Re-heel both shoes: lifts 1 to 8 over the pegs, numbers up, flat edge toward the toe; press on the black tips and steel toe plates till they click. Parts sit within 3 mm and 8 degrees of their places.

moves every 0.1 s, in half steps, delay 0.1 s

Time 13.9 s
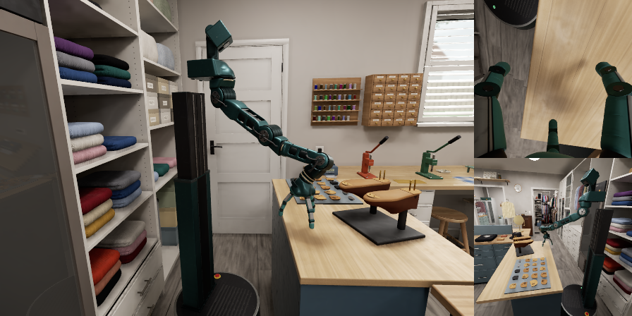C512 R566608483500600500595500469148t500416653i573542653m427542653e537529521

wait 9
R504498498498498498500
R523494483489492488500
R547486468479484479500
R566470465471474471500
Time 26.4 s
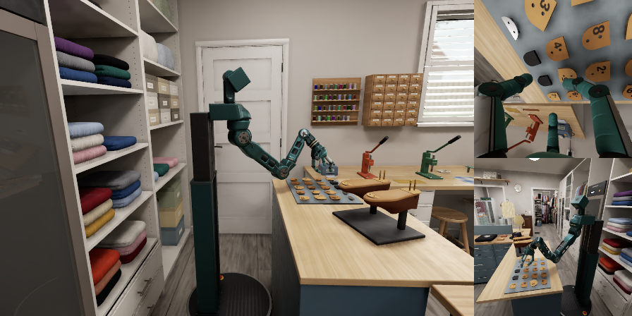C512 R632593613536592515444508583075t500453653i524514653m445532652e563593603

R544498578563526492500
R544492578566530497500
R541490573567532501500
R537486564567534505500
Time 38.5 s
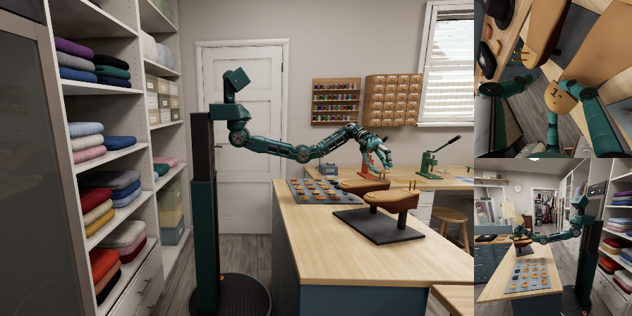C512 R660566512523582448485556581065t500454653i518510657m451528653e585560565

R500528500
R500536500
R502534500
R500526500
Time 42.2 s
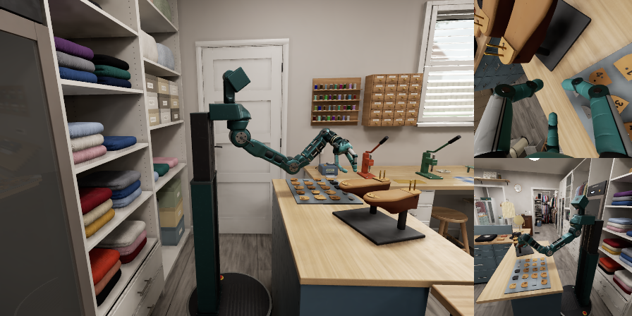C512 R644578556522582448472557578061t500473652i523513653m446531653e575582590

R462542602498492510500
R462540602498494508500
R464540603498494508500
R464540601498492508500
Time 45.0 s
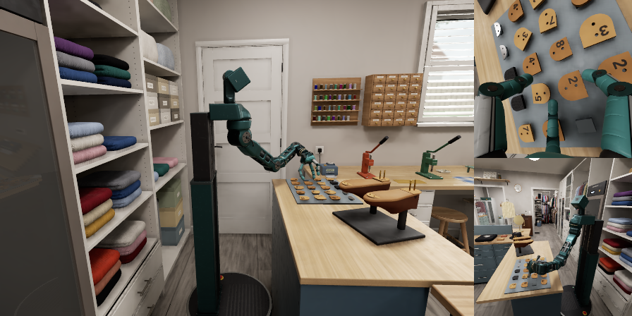C512 R619607624517583447452554569074t500454653i554531652m476514652e554587624

R500530500
R500516500
hold
hold
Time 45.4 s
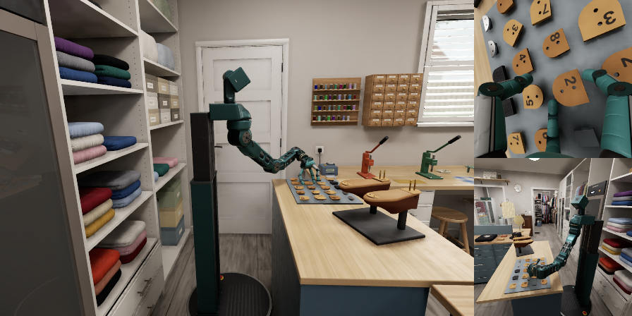C512 R619616624517583447451554569074t500454653i554531652m476514652e553589623

hold
Ri495497500m508495500
hold
hold
hold
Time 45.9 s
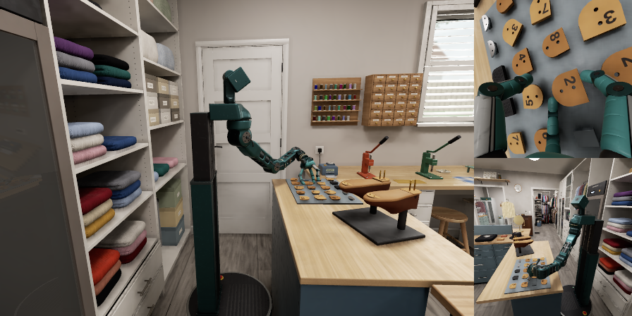C512 R619616624517583447451554569068t500454653i551529652m481511652e553589623

Ri496498501m505497500
Ri494496501m506496499
Ri492495501m508496499
Ri490494500m508496497
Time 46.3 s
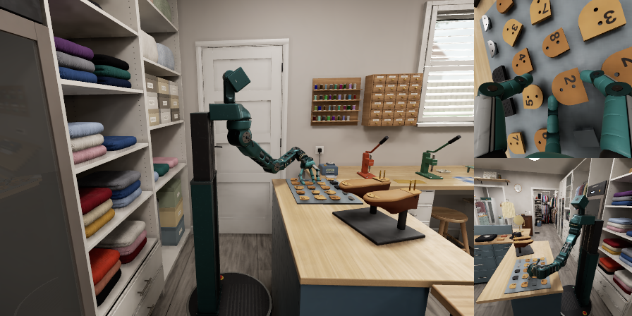C512 R619616624517583447451554569065t500454653i550529653m484509653e553589623

Ri488493499m507496496
Rm506497496
hold
hold
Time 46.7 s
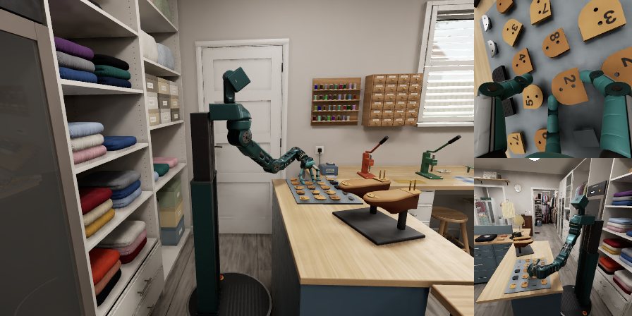C512 R619616624517583447451554569064t500454653i550529653m485509653e553589623

R505470489
R514442476
R529436447500498500500
R541448421500496500500
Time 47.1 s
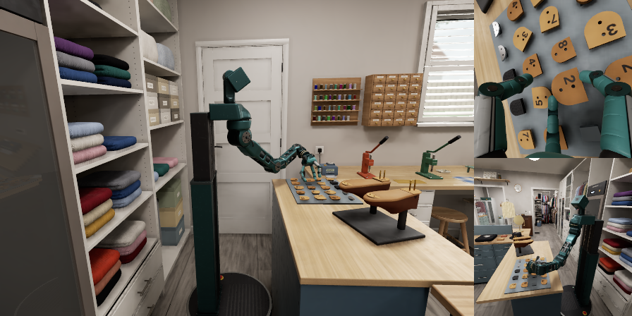C512 R621608621517583447451554569064t500454653i549528653m484509653e555589622

R548454407500494500500
R551454405500492500500
R550454407500492500500
R550454407498492500500
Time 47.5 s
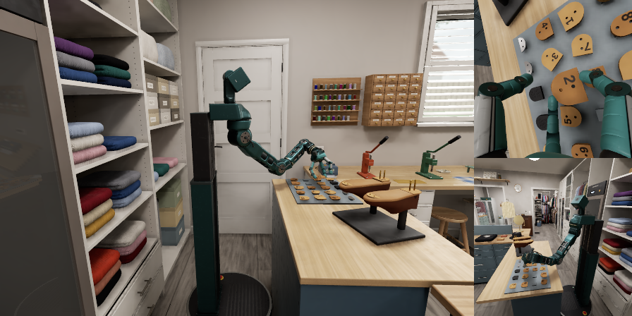C512 R630600604519583448449553567064t500454653i549528653m484509653e560590613

R550454407498492500500
R550454407500492500500
R551454405500490498500
R550456407500490498500
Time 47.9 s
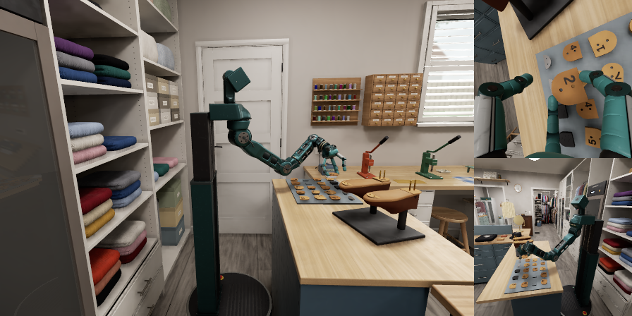C512 R642589582522583449444553564064t500454653i549528653m484509653e568587603

R548456407500490500500
R550452407498490500500
R550454407498490500500
R550456407500492498500
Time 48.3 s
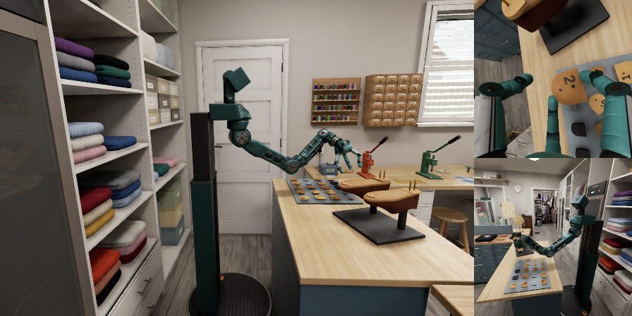C512 R653579562525583451440553559064t500454653i549528653m484509653e575582592

R548454407500492498500
R548454407500492498500
R550454407500492500500
R550456409500494500500
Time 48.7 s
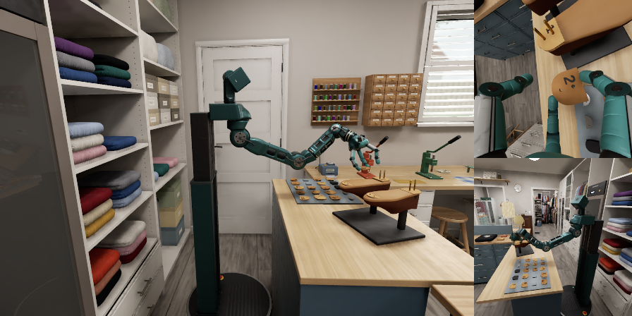C512 R663570542528583452436553556064t500454653i549528653m484509653e582572580

R544462418500494498500
R536472432
R521484462
R507494487
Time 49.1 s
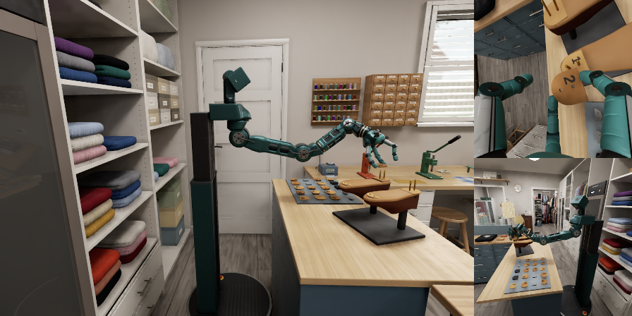C512 R672563526529584454435553554064t500454653i549528653m484509653e586558569

R500500502498498500500
hold
hold
R494504482
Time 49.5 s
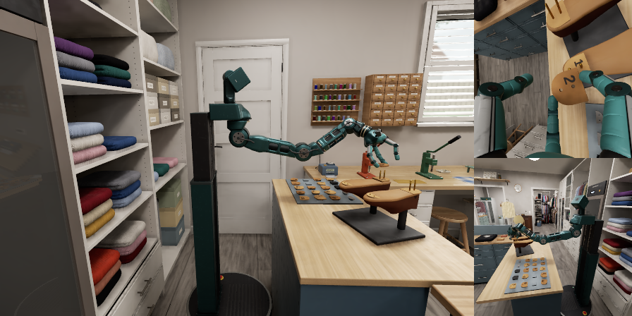C512 R672562526530583453434554553064t500454653i549528653m484509653e586557568

R486506464502498500500
R482506455501498502500
R483506457
R489508475
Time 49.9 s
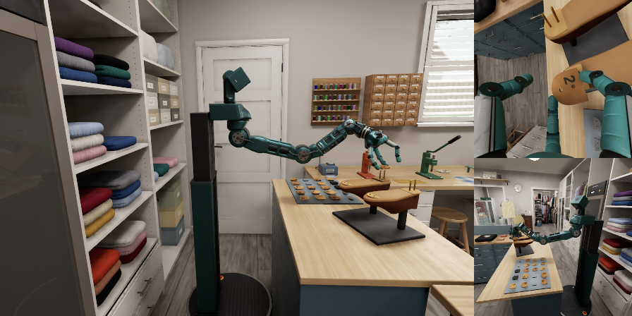C512 R669563519530584454433553553064t500454653i549528653m484509653e585559564

R496508491
R501508502
R501510502
R500510500
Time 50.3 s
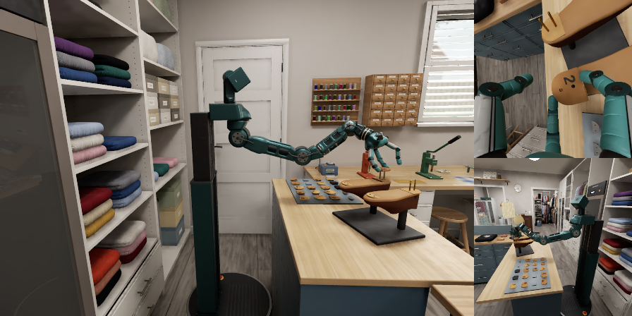C512 R669565517530584454433553553064t500454653i549528653m484509653e585561562

R500510500
hold
hold
R500500500
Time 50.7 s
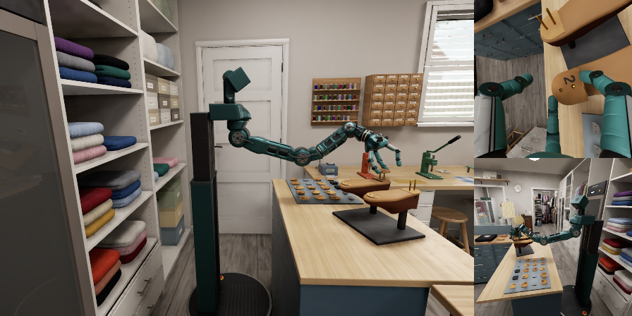C512 R669567517530584454433553553064t500454653i549528653m484509653e584562562

hold
R500504500
R500514500
R500528500
R500534500
